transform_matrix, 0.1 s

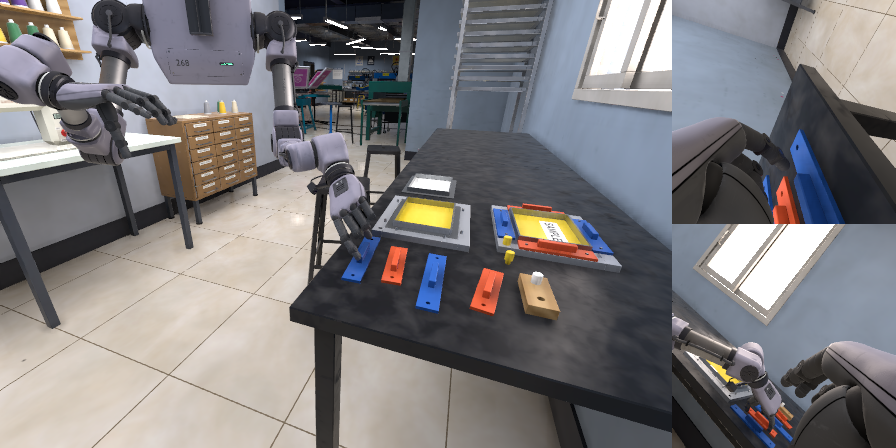R 487 -92 1034, 11 55 -83, 17 81 56, 96, tips 15 -12 123, 26 105 124, 5 106 125, -16 106 122, -40 102 103. L 656 310 838, 34 49 -80, -88 48 -8, 55, tips 15 1 124, 25 -95 125, 5 -44 74, -11 -40 66, -27 -38 60. Base. Camera 1203 101 1132, -88 24 -40, 26 97 2
right matrix: -0.980 0.166 0.113 0.487 0.201 0.811 0.549 -0.092 -0.001 0.560 -0.828 1.034; gripper: 0.096; thumb: 0.015 -0.012 0.123; index: 0.026 0.105 0.124; middle: 0.005 0.106 0.125; ring: -0.016 0.106 0.122; little: -0.040 0.102 0.103
left matrix: -0.341 -0.876 0.341 0.656 -0.729 0.475 0.493 0.310 -0.594 -0.080 -0.801 0.838; gripper: 0.055; thumb: 0.015 0.001 0.124; index: 0.025 -0.095 0.125; middle: 0.005 -0.044 0.074; ring: -0.011 -0.040 0.066; little: -0.027 -0.038 0.060
base: 0.000 0.000 0.000

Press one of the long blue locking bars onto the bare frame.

left matrix: -0.341 -0.876 0.342 0.656 -0.729 0.476 0.492 0.310 -0.594 -0.081 -0.800 0.827; gripper: 0.045; thumb: 0.015 -0.009 0.125; index: 0.024 -0.085 0.126; middle: 0.005 -0.044 0.073; ring: -0.011 -0.040 0.065; little: -0.027 -0.038 0.059
